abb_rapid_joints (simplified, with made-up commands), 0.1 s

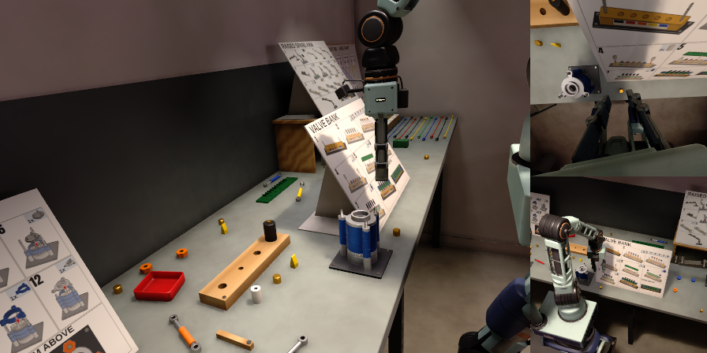R joints -23 6 -30 138 5 37 -23, 331 -33 163, 0 1 -100, 20 -98 -1, 37. Torso joints 392. Base. Camera 167 706 411, 50 -80 -31, -86 -49 -12
MoveAbsJ [-22.6,5.7,-30.3,138.2,5.3,37.0,-23.2], v10, fine, tool0;
g_MoveTo 37.0;
Set_torso [391.9];
Set_base [0.0,0.0,0.0];

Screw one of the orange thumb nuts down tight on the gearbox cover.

MoveAbsJ [-14.3,7.1,-32.8,137.9,6.4,36.1,-42.1], v400, fine, tool0;
Set_base [-0.1,0.2,0.0];
